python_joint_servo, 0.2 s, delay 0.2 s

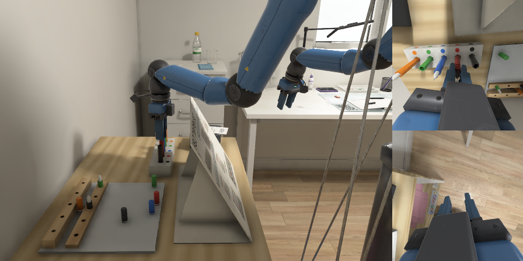R joints -28 40 47 -4 -69 3, 656 80 953, 30 10 -95, 43 -90 5, 34. L joints 51 18 80 0 -98 -155, 377 578 923, 0 0 -100, -97 25 0, 15. Torso joints 804. Base. Camera -696 461 1345, 94 0 -35, 0 -100 1
right.servo_j([-0.496, 0.705, 0.820, -0.065, -1.208, 0.053])
right.gripper.move(0.034)
left.servo_j([0.884, 0.318, 1.402, -0.002, -1.717, -2.706])
left.gripper.move(0.015)
torso.move(0.804)
base.move(0.000, 0.000, 0.000)

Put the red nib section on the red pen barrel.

right.servo_j([-0.496, 0.706, 0.818, -0.065, -1.208, 0.053])
left.servo_j([0.883, 0.313, 1.400, -0.003, -1.715, -2.877])
left.gripper.move(0.030)
